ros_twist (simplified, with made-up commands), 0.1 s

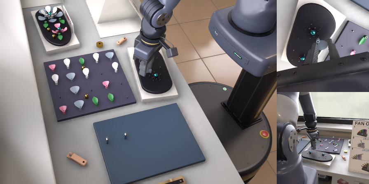R 464 -9 72, 3 -2 -100, 85 52 2, 26. Base. Camera 863 580 815, -35 -53 -77, -88 47 7

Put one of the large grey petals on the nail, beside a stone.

twist: {linear: {x: 0.000, y: 0.001, z: -0.011}, angular: {x: -0.05, y: -0.10, z: -0.17}}
gripper: {position: 0.000}
cmd_vel: {linear: {x: 0.000, y: 0.000}, angular: {z: 0.00}}
